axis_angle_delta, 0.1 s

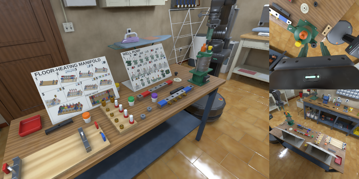R 583 68 1109, 1 0 -100, -87 -49 0, 43. Base. Camera 1655 383 1297, -59 -61 -52, -70 71 -4

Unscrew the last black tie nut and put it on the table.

position: -1.2 2.8 -2.0; rotation: 0.07 0.04 -1.00 6.0
